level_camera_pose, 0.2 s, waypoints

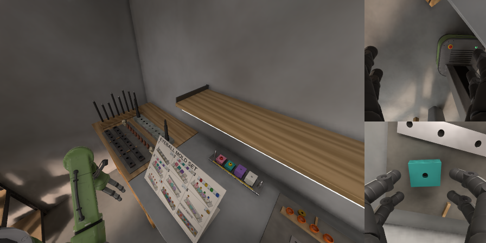R 710 676 -7, 0 100 0, -85 0 52, 66, tips 18 -41 146, 18 41 146, -18 41 146, -18 -41 146. L -354 614 278, 0 100 0, 100 0 -7, 126, tips 18 74 147, 18 -74 147, -18 -74 147, -18 74 147. Base. Camera 751, 0 59 81, 100 0 0
R677669248500600500415500552066t500500500i500500500m500500500r500500500 L412653320500600500600500493126t500500500i500500500m500500500r500500500 B500500500

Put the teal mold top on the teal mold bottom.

R677672248500600500415500552067i500501500
